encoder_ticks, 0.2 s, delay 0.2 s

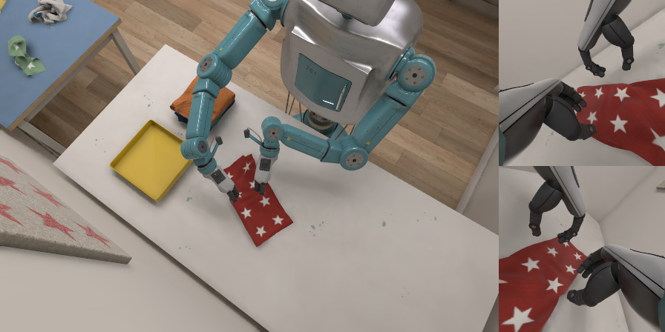R joints 70 17 -62 54 92 -61 -54, 600 -54 88, 2 11 -99, 23 97 11, 39, tips 15 20 124, 21 74 125, 4 74 125. L joints 48 0 -59 94 -9 -109 77, 507 20 88, 9 4 -100, -89 -45 -10, 39, tips 15 -20 124, 21 -74 126, 4 -74 126. Torso joints 308. Base. Camera 777 235 1196, -25 -24 -94, -61 79 -5
2848,2236,1347,2664,3091,1351,1431,39,15,20,124,21,74,125,4,74,125,2589,2051,1380,3114,1949,809,2927,39,15,-20,124,21,-74,126,4,-74,126,308,0,0,2048

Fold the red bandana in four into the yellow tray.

2856,2222,1351,2635,3099,1340,1405,39,15,20,124,21,74,125,4,74,125,2589,2039,1379,3104,1942,800,2937,39,15,-20,124,21,-74,126,4,-74,125,308,0,0,2048
